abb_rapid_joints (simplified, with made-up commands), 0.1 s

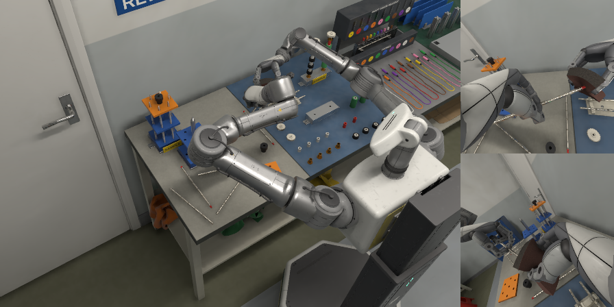R joints 75 32 -38 60 128 -82 14, 677 2 202, -76 51 -41, 58 81 -5, 36, tips 13 20 135, 25 73 136, 7 71 136, -11 78 132. L joints 99 60 -78 131 67 -90 129, 602 101 213, 14 -24 -96, -86 -50 0, 0, tips 18 -42 123, 19 -58 124, 7 -48 68, -11 -46 60. Torso joints 568. Base. Camera -315 826 1362, 52 -34 -78, -54 -84 1
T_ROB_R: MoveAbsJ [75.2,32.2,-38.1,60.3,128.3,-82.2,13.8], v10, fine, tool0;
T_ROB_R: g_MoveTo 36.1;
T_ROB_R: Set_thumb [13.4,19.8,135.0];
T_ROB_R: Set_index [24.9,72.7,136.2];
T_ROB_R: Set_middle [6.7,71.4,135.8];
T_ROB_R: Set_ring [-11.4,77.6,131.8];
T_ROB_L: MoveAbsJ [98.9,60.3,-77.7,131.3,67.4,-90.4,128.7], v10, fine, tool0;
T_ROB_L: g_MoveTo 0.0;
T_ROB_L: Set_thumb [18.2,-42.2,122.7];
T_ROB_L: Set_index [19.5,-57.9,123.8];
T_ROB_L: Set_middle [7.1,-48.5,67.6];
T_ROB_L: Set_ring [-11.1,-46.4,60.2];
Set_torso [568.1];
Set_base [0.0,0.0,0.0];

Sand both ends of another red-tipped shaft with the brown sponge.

T_ROB_R: MoveAbsJ [76.7,28.5,-37.7,54.2,129.3,-85.6,11.4], v300, fine, tool0;
T_ROB_R: g_MoveTo 22.0;
T_ROB_R: Set_thumb [14.7,28.2,134.7];
T_ROB_R: Set_index [24.6,69.4,135.2];
T_ROB_R: Set_middle [6.6,67.8,134.6];
T_ROB_R: Set_ring [-11.8,75.7,131.4];
T_ROB_L: MoveAbsJ [99.0,60.2,-77.7,131.3,67.6,-90.6,128.5], v10, fine, tool0;
T_ROB_L: Set_thumb [20.2,-70.2,106.7];
T_ROB_L: Set_index [25.7,-32.7,104.8];
T_ROB_L: Set_ring [-11.1,-46.5,61.1];
